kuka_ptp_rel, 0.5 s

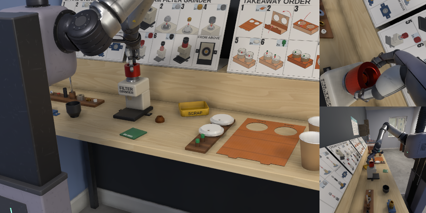R joints 132 25 35 119 61 26 -99, 478 -16 190, 0 0 -100, 88 48 0, 53, tips 11 3 105, 20 68 105, 5 68 105, -8 36 47. Torso joints 829. Base. Camera -827 -889 603, 81 47 -35, 49 -87 -5

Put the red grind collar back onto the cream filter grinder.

PTP_REL {A1 -2.43, A2 0.62, A3 0.80, A4 -0.64, A5 -2.25, A6 0.93, A7 0.65}
GRIP(37.8)
SET_thumb({thumb_x 1.1, thumb_y -0.2, thumb_z -0.4})
